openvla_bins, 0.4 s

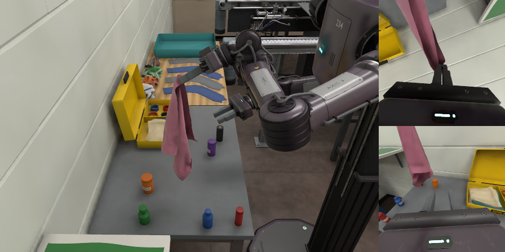R 114 -34 1177, -89 45 -4, -32 -58 75, 33. L -16 -137 888, -86 45 26, -19 20 -96, 2. Base. Camera 905, -2 -81 -59

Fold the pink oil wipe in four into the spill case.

128 128 127 128 128 128 76 127 128 128 128 128 128 2 128 128 128
